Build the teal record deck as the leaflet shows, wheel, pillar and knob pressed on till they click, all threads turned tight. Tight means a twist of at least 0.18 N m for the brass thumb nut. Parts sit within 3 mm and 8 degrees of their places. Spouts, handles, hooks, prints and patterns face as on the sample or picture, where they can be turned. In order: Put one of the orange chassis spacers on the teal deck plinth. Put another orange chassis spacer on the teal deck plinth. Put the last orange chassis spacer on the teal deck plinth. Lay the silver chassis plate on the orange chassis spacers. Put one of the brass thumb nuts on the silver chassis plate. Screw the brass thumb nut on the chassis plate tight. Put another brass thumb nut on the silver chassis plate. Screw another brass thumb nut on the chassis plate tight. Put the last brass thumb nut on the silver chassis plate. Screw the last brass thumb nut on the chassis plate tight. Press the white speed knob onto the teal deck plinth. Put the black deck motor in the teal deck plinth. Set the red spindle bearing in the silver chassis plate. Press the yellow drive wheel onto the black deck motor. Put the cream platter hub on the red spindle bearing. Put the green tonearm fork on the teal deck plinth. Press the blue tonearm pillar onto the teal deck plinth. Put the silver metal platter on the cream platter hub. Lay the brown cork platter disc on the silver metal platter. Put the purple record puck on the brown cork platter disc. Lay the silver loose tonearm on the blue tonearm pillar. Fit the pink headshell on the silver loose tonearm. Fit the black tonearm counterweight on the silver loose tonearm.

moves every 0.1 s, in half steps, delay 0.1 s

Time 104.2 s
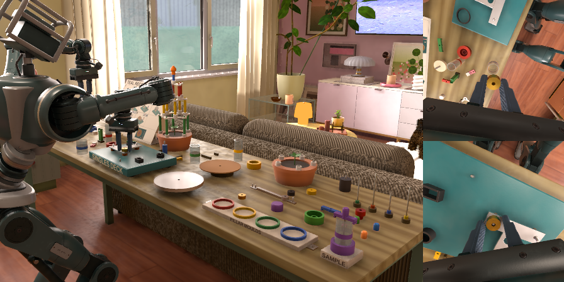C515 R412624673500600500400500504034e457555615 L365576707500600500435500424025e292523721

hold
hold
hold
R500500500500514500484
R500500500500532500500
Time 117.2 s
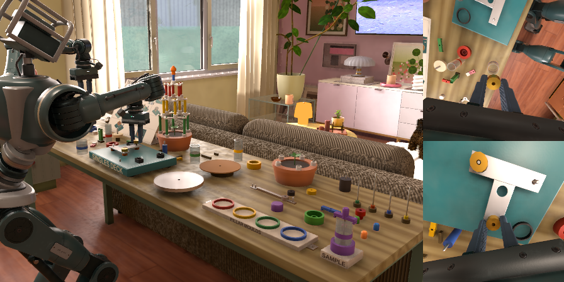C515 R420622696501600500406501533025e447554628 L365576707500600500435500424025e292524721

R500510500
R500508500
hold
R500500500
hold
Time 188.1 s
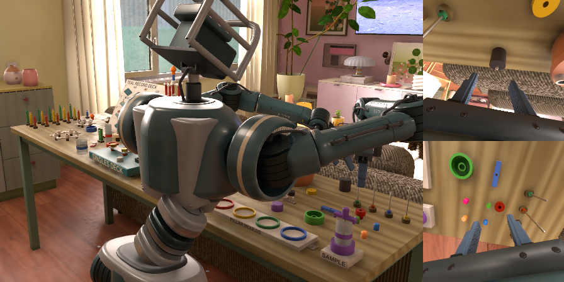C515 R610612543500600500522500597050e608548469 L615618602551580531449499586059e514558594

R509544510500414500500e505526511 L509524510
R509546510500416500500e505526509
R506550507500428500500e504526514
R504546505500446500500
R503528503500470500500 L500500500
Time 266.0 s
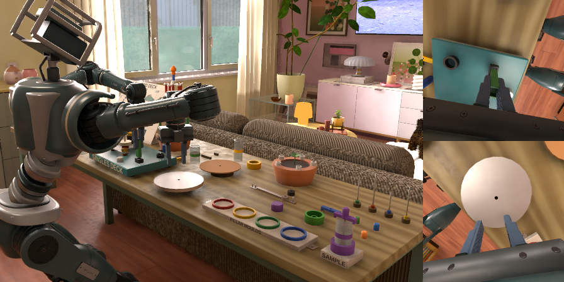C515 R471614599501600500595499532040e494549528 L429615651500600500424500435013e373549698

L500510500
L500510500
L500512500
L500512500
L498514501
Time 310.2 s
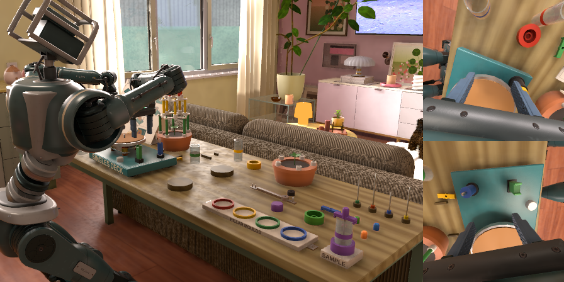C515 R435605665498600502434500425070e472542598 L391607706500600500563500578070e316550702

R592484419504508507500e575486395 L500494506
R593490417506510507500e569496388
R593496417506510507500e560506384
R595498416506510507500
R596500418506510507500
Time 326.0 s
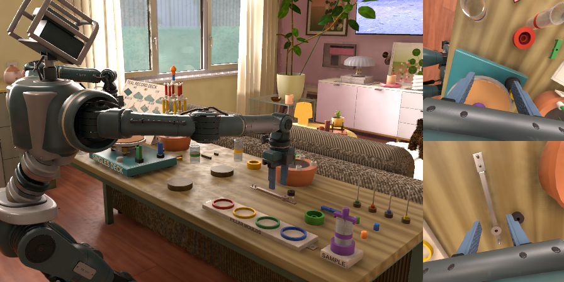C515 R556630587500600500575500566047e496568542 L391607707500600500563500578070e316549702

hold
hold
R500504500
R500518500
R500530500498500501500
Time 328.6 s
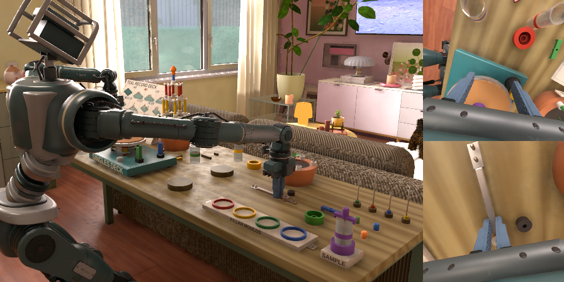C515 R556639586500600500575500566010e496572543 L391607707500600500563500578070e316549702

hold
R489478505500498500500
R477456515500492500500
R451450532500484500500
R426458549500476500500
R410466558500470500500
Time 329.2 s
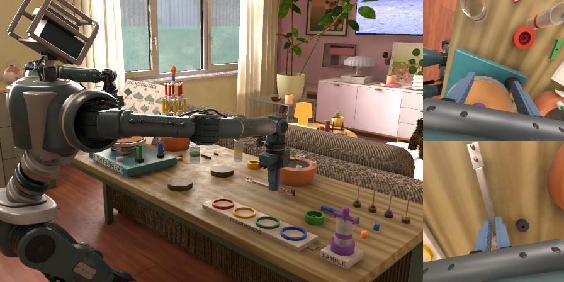C515 R548630591500600500569500572010e495567537 L391607707500600500563500578070e316549702

R403472564501466502500
R399474565501462502500e500482506
R400474567501460502500
R400472567501458502500
R400472567501456502500
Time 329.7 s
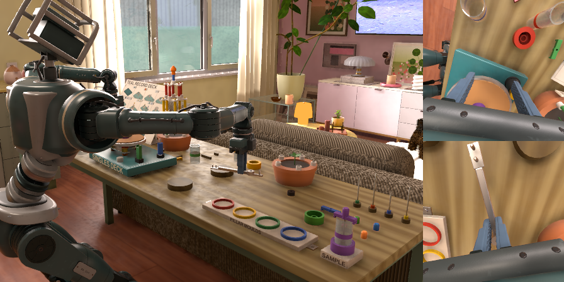C515 R522623609501600500540500592010e496563539 L391607707500600500563500578070e316549702

R399474565500454500500
R399474565500454500500
R399472565501454502500
R401474564501454502500e495482566
R401474564500456500500e491482573
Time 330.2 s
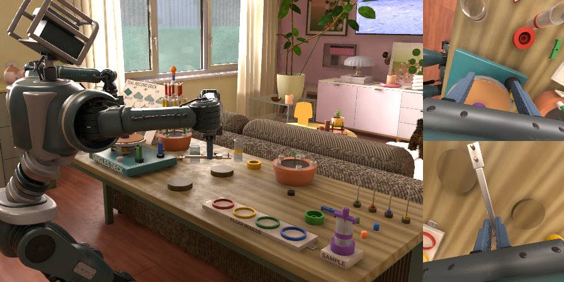C515 R494615627500600500497500600010e495560554 L391607707500600500563500578070e316549702

R399474565500456500500e486480576
R400474567500458500500e480482580
R402474566501460502500
R401474564501462502500
R401474564500464500500
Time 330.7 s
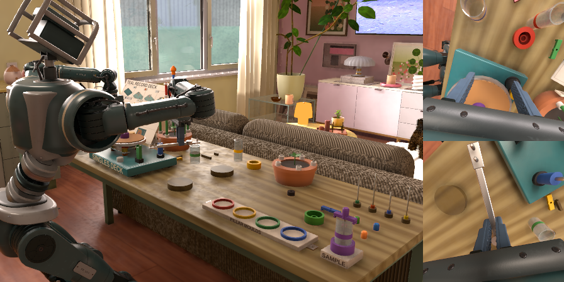C515 R466608646500600500457500590010e489555577 L391607707500600500563500578070e316549702

R407476563500468500500
R415486554500474500500
R436506540500480500500
R460520527502486501500
R481518513
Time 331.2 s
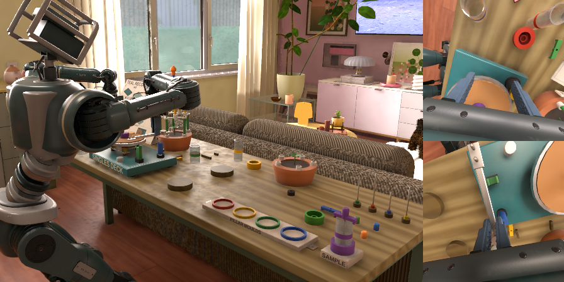C515 R444605660501600499435501576010e478555594 L391607707500600500563500578070e316549702

hold
R500500500500500500500
hold
hold
R502504499
R502508499
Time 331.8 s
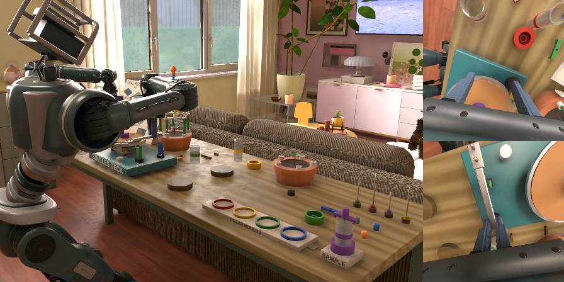C515 R442607661500600500434500575010e478555595 L391607707500600500563500578070e316549702

R502510499
R502510499
R501510498
R500510500
R500510500
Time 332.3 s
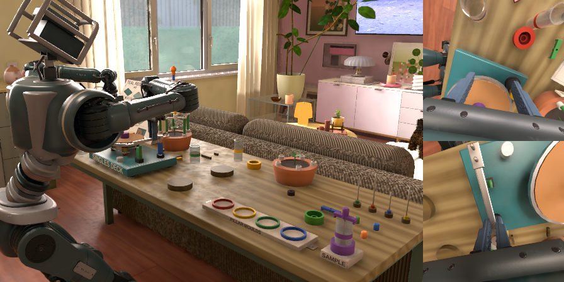C515 R443610661500600500434500575010e479557595 L391607707500600500563500578070e316549702

R500512500
R500512500
R500510500
R500510500
R500510500
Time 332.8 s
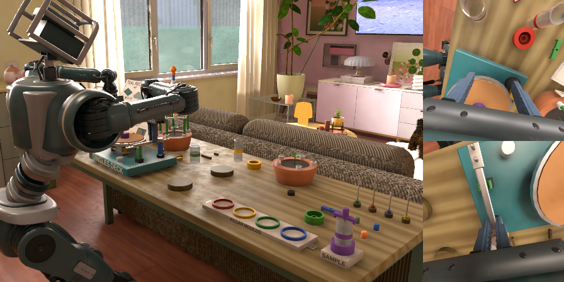C515 R443613661500600500434500575010e479558595 L391607707500600500563500578070e316549702

R500510500
R500508500
R500500500
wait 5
R500500500500500500524 L500500500500500500468
hold
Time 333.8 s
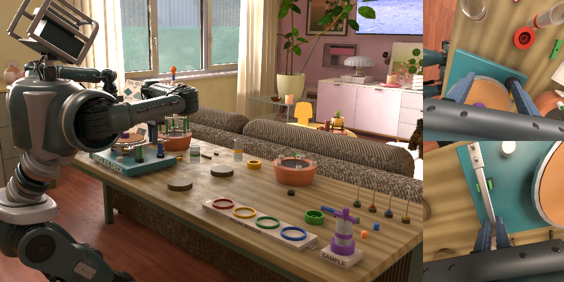C515 R443614661500600500434500575010e479559595 L391607707500600500563500578070e316549702

hold
hold
hold
hold
hold
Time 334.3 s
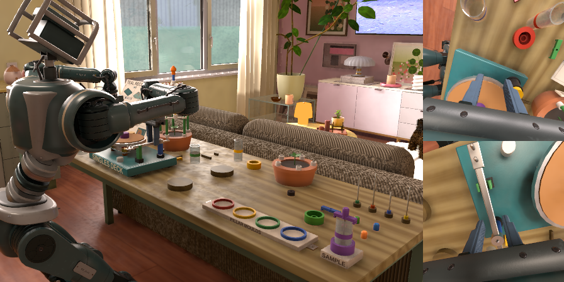C515 R443614661500600500434500575034e479559595 L391607707500600500563500578038e316549702

R505486496498502501500 L489500513499504498500
R511462493498508501500 L472500535497512497500
R533460483500522500500 L452500559495524495500
R565476464499538502500 L439500579494538493500
R590496451497554505500 L429500590492548492500
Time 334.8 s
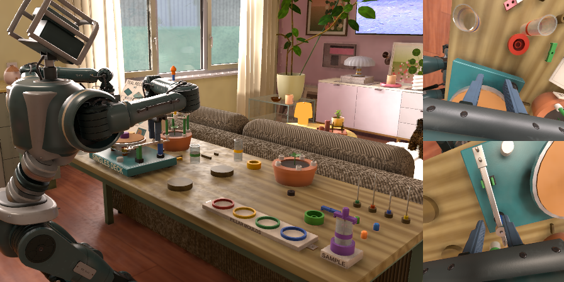C515 R448607658500600499444500583034e483556589 L383607716503600497573500568038e308554700

R599508446497564505500 L422500596488556493500
R601516444497570505500 L418508597486560493500
R603518443499576504500 L422522594486560495500e512498505
R603516443499580504500 L440554570487556497500
R601516446500584506500 L468586536489550499500
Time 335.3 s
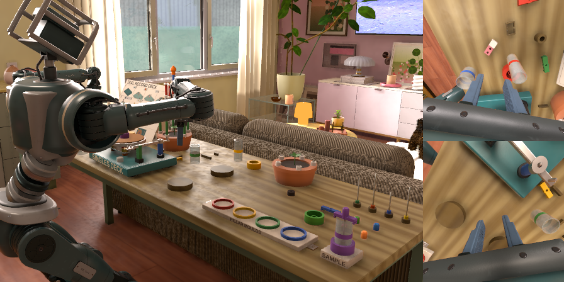C515 R476610642494600500507500600034e493559566 L362610741504598481598500522038e307557700

R598516449502584506500 L489594511492538500500
R596516449504584505500 L499578502496524499500
R596514449504584505500e506504432 L500548500498512499500
R597512451503584503500 L500520500500504500500
R595514452505584503500
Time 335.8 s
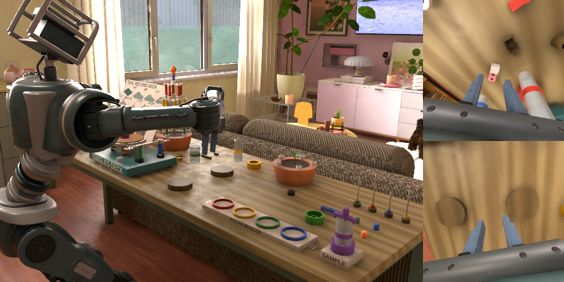C515 R503614628492599509577501563034e496561547 L359630744499597474600500496038e312560702

R597516451505584503500
R600514450506584500500 L500498500
R602514449506584498500
R604516447506584498500
R605516445506582498500
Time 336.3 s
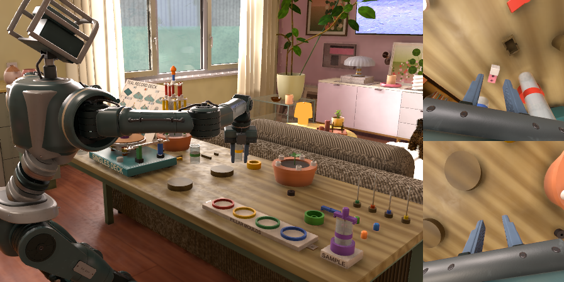C515 R531618613502598517599501487034e495564536 L359630744499597475600500496038e312560702

R607514444505578496500
R607514444505574496500
R601518446503566497500
R594522450503556495500
R572528462501544496500
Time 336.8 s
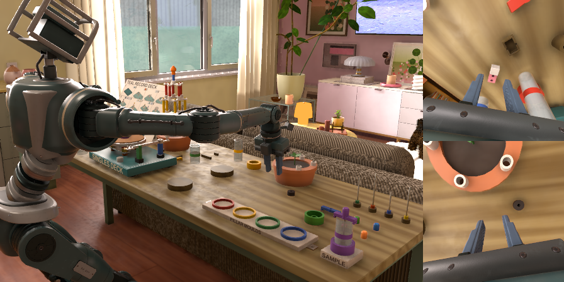C515 R560623597516597516567501426034e496567539 L359630744499597475600500496038e312560702

R546538477501530498500
R523532492501516498500
R508514498499506498500
hold
hold
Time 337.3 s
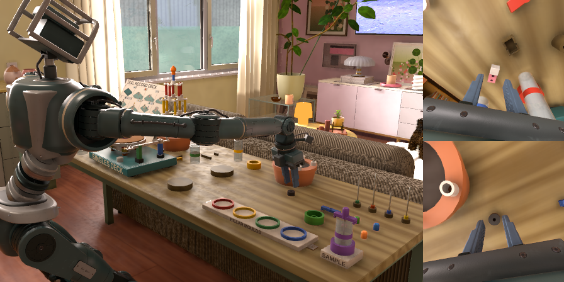C515 R569630592521597513550501414034e496569543 L359630744499597475600500496038e312560702

hold
hold
R499514498500500500512 L500516500
R499530498 L500530500
R499534498 L500532500
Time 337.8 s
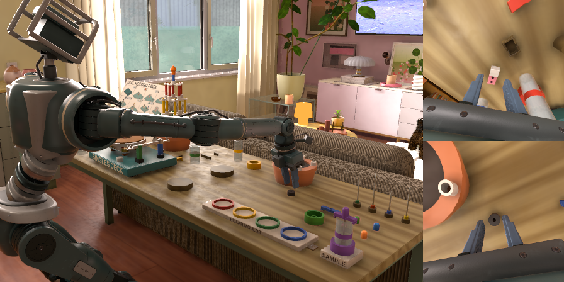C515 R569633592521597512550500414043e496571543 L359633744499597475600501496038e313561703

R500528500 L500528500
R500522500 L500522500
R500518500 L500516500
L500508500
hold
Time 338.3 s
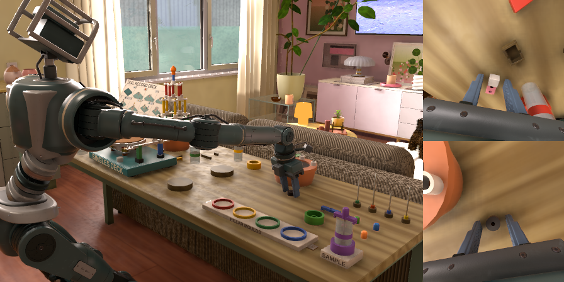C515 R569639592521597513550500414046e495573544 L359638744499597475600500496038e314562703

hold
R500500500498500501472 L500500500500500500471
hold
hold
hold
hold
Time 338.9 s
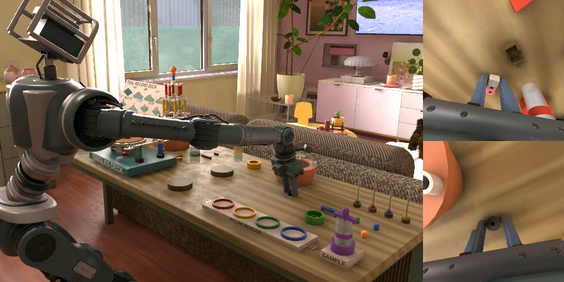C515 R569638592521597512550500414024e495573544 L359638744499597475600500496018e314562703

hold
hold
R500500500500500500492
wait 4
R491478505e501480487 L500474494500512500500
R478456512 L501446481500526500500
R452450523 L505428457500546500500
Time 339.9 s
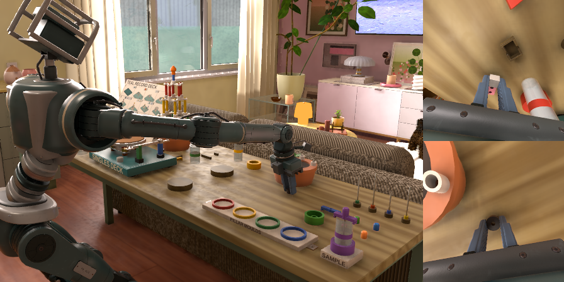C515 R566634593521597512550500414023e496570542 L359633742496597475599500486017e312561702

R426458539500498500500 L507424434498568501500
R409464547 L508426423498580501500
R401468554 L507430419500586500500e478482487
R399472554 L512436420500590500500
R399472554500498500500 L514444424498590501500
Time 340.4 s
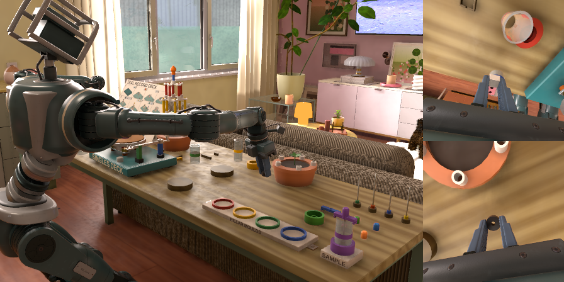C515 R542624607522597512551499414023e495564534 L362613722481597486563501422017e304557698

R399472556 L519454426499590502500
R397472557501498502500e502480522 L523462425499590502500
R397472555 L528468426498590501500
R399472554500498500500 L532474427498588501500
R399472556500496500500 L538484425498588501500e534472510
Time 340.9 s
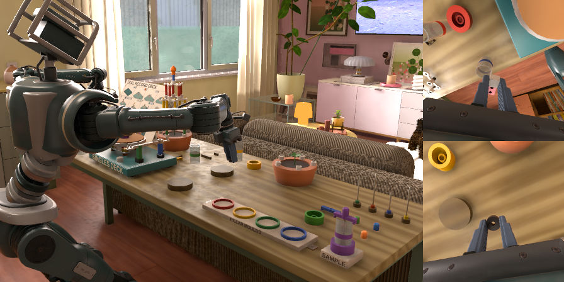C515 R514616622522597513553499415023e495560540 L368602702475597506481501402017e307553699

R399472556 L542492426498588501500e538468510
R399470554 L545496428498588501500e544468511
R399472554501498502500 L547498427498588501500
R397472555 L553500428498590499500
R399472554500498500500 L559502426498590499500
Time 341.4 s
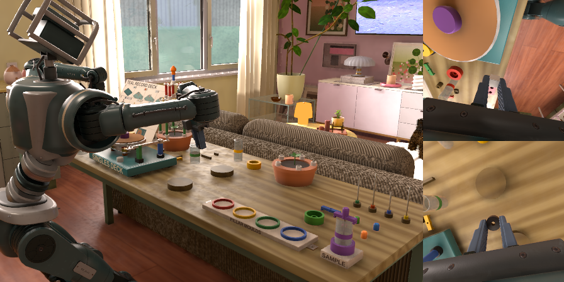C515 R485608638521597513554500416023e494555558 L381601682488596523413501451017e321545702

R399472554 L563502427498588501500e578468506
R401472554 L567500426498588501500e585468500
R406474552501498502500 L575500424498588499500e592474494
R414476548 L582502420498588499500e597480492
R429480538 L586500421498584499500e602488485
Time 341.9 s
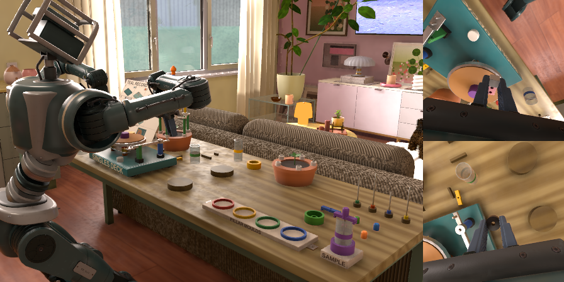C515 R459600653521597513555499417023e486549581 L400601661508597525406499533017e346537702

R449484526 L585500425498574499500e594494481
R473492514 L572500437498558499500
L556500454498540499500
L531500475498520499500
R500500500 L511500493
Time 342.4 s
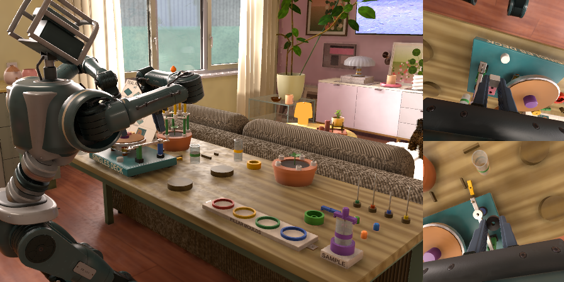C515 R452598656520597513555500417023e482547586 L417601646518597517432500573017e364537697

hold
hold
R506506521 L504514484
R512510544 L508526469502498501500
R514516560 L509532471
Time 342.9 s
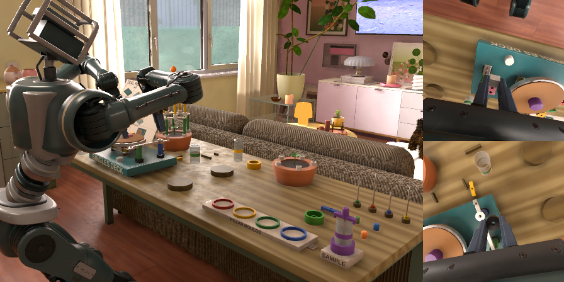C515 R453600661520597513555500417023e481548589 L418604643518597518432500573017e369537696

R515520564 L505530482500500500500
R511526549 L502518493
R505526528
R503516512 L499500498
hold
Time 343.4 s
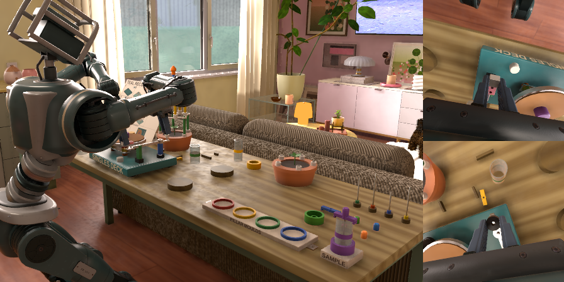C515 R455605672520597513556500417023e476552596 L419608640518597518431500573017e373539694

hold
hold
R500502500 L500502500
R500506500 L500506500
R500510500 L500510500
R500510500 L500510500
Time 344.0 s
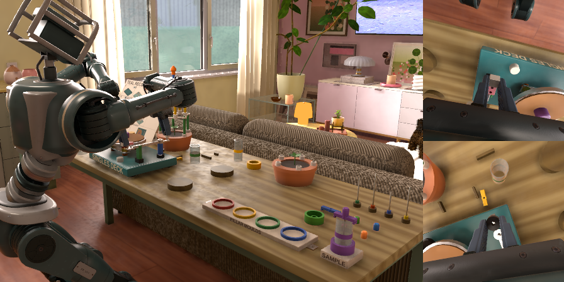C515 R455607672520597513555500417023e476553596 L419609640518597518431500573017e373539694

R500510500 L500510500
R500512500 L500510500
R500512500 L500510500
R500512500 L499512502
R500514500 L499514502
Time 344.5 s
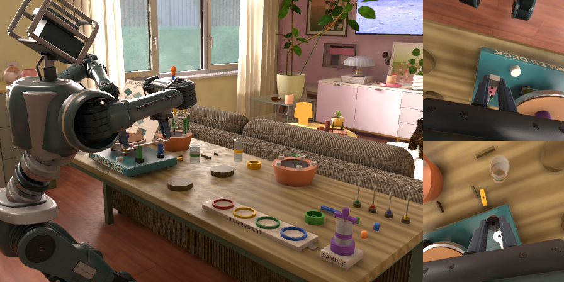C515 R455609672521597514555500417023e477554597 L419611640519597518432500573017e374541695

R500514500 L501516502
R500514500498498501500 L500514500
R502514499
R502514499
R500514500
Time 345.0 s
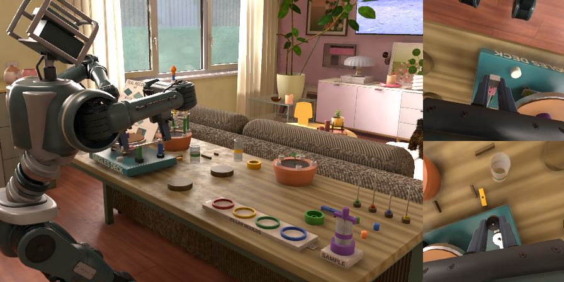C515 R455612672521597514556500417023e477555597 L419612640519597518431500573017e375541695

R500516500
R501502502500500500500 L501500502500500500500
hold
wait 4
R502500499
hold
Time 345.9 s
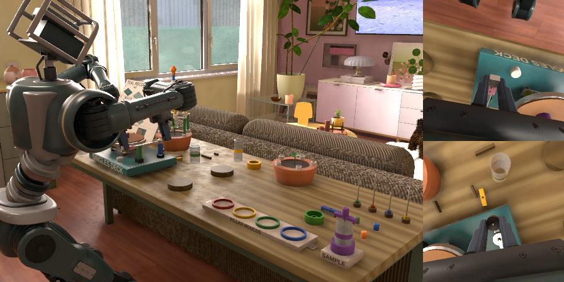C515 R455612672521597514556500417023e477555597 L419612640519597518431500573017e374541695

hold
R500498500498502501513 L502500499500500500511
hold
R500500500500500500500
hold
R500488500 L498488501
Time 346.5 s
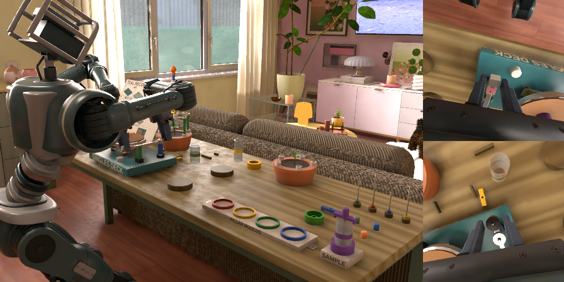C515 R455612672520597513556499417036e477555597 L419612640519597518432500573028e375541695

R498464499 L498466499
R489438491 L489440491
R477422477 L477422477
R466416468 L469418469
R463416464 L475442476
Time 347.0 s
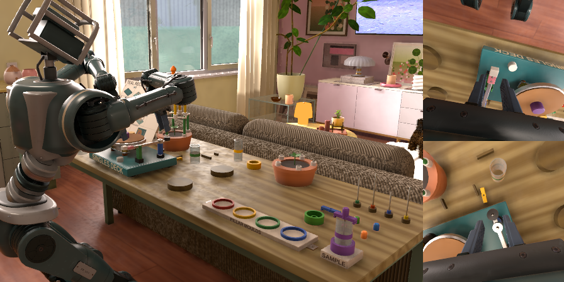C515 R452597669520597513556500417036e476547595 L415598637519596518432500573028e371532692

R472438472 L489476489
R486474487
hold
hold
R500500500
